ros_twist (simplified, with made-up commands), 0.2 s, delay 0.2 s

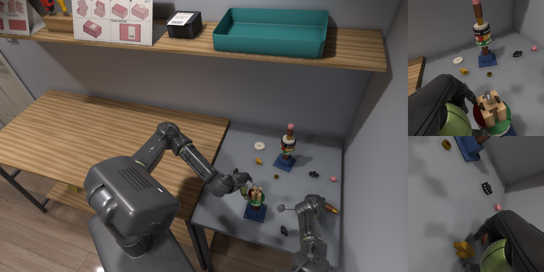R 664 -66 799, 21 -27 -94, 79 62 0, 25, tips 15 19 124, 15 74 125, 6 44 75, -10 40 66, -21 39 59. L 472 122 918, 25 -30 -92, -79 -62 -1, 27, tips 15 -16 125, 15 -73 126, 6 -43 73, -10 -40 65, -21 -39 59. Base. Camera 67 -324 1889, 32 62 -72, 82 -56 -11

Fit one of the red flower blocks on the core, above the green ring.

right_twist: {linear: {x: 0.000, y: 0.000, z: 0.000}, angular: {x: 0.00, y: 0.00, z: 0.00}}
right_gripper: {position: 0.039}
right_thumb: {thumb_x: 0.000, thumb_y: -0.010, thumb_z: 0.000}
right_index: {index_x: 0.000, index_y: 0.010, index_z: 0.000}
right_middle: {middle_x: 0.000, middle_y: 0.000, middle_z: 0.000}
right_ring: {ring_x: 0.000, ring_y: 0.000, ring_z: 0.000}
right_little: {little_x: 0.000, little_y: 0.000, little_z: 0.000}
left_twist: {linear: {x: 0.000, y: 0.000, z: 0.000}, angular: {x: 0.00, y: 0.00, z: 0.00}}
left_gripper: {position: 0.030}
left_thumb: {thumb_x: 0.000, thumb_y: 0.018, thumb_z: 0.000}
left_index: {index_x: 0.000, index_y: -0.024, index_z: 0.001}
left_middle: {middle_x: 0.000, middle_y: 0.000, middle_z: 0.000}
left_ring: {ring_x: 0.000, ring_y: 0.000, ring_z: 0.000}
left_little: {little_x: 0.000, little_y: 0.000, little_z: 0.000}
cmd_vel: {linear: {x: 0.000, y: 0.000}, angular: {z: 0.00}}
